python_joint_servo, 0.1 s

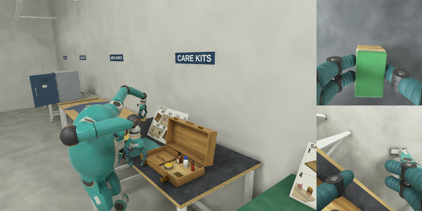R joints 79 98 -60 120 -73 91 42, 353 -359 203, 0 0 -100, -100 -1 0, 39, tips 0 -29 145, 12 28 147, -12 28 147. L joints 69 116 -117 57 -45 64 1, 99 817 93, -10 6 -99, 50 87 0, 31, tips 0 25 145, 12 -23 147, -12 -23 146. Torso joints 485. Base. Camera 665 -1370 775, -17 95 -24, 99 17 -4
right.servo_j([1.386, 1.712, -1.052, 2.092, -1.280, 1.583, 0.725])
right.gripper.move(0.039)
right.move_thumb(0.000, -0.029, 0.145)
right.move_index(0.012, 0.028, 0.147)
right.move_middle(-0.012, 0.028, 0.147)
left.servo_j([1.202, 2.025, -2.050, 0.996, -0.786, 1.117, 0.012])
left.gripper.move(0.031)
left.move_thumb(0.000, 0.025, 0.145)
left.move_index(0.012, -0.023, 0.147)
left.move_middle(-0.012, -0.023, 0.146)
torso.move(0.485)
base.move(0.000, 0.000, 0.000)

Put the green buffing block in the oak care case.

right.gripper.move(0.040)
left.servo_j([1.162, 2.173, -1.809, 1.233, -0.945, 1.218, -0.082])
left.gripper.move(0.016)
left.move_thumb(0.000, 0.013, 0.142)
left.move_index(0.012, -0.013, 0.144)
left.move_middle(-0.012, -0.016, 0.144)
